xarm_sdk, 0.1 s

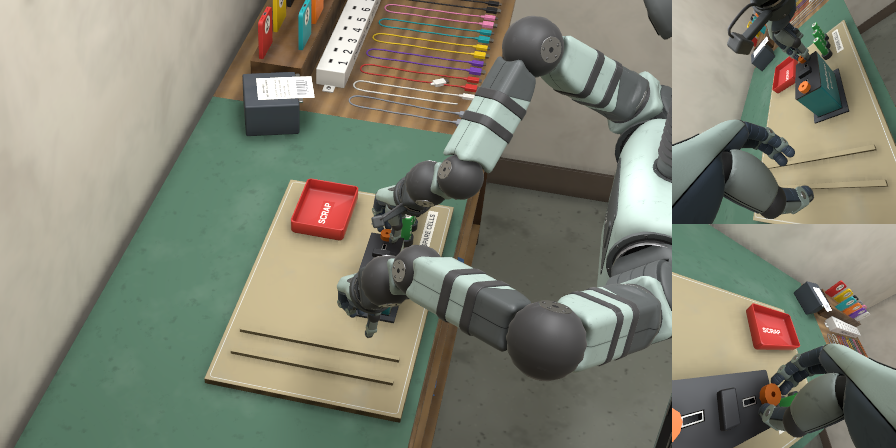R 478 -48 965, 0 0 -100, 59 -80 0, 20, tips 13 23 104, 19 56 105, 5 56 105, -8 34 55. L 470 198 1000, 0 0 -100, -57 82 0, 34, tips 13 -16 104, 20 -62 105, 5 -62 105, -8 -34 55. Base. Camera 265 1357 2236, 16 -73 -66, -97 -23 2
right.set_servo_cartesian([477.9, -48.0, 965.3, 180.0, 0.0, 36.4])
right.set_gripper_position(213)
right.move_thumb(12.5, 22.8, 104.1)
right.move_index(19.5, 55.7, 105.2)
right.move_middle(5.0, 55.6, 104.8)
right.move_ring(-8.2, 33.6, 55.4)
left.set_servo_cartesian([470.4, 197.9, 999.9, 179.9, 0.1, -144.9])
left.set_gripper_position(354)
left.move_thumb(12.8, -16.0, 104.2)
left.move_index(19.6, -62.2, 105.2)
left.move_middle(5.4, -62.2, 105.3)
left.move_ring(-8.3, -33.9, 55.5)
base.move(0.0, 0.0, 0.0)

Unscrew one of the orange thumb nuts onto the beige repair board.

right.set_servo_cartesian([478.3, -47.7, 964.7, 180.0, 0.0, 36.4])
right.set_gripper_position(148)
right.move_thumb(12.6, 26.1, 104.1)
right.move_index(19.5, 52.7, 105.1)
right.move_middle(5.0, 52.5, 104.8)
right.move_ring(-8.2, 33.6, 54.7)
left.set_servo_cartesian([470.2, 197.9, 1000.0, 179.9, 0.1, -144.9])
left.set_gripper_position(352)
left.move_thumb(12.9, -15.2, 104.4)
left.move_index(20.1, -62.5, 105.4)
left.move_middle(5.4, -62.4, 105.3)
left.move_ring(-9.1, -33.8, 55.6)
base.move(-0.2, -0.1, 0.0)
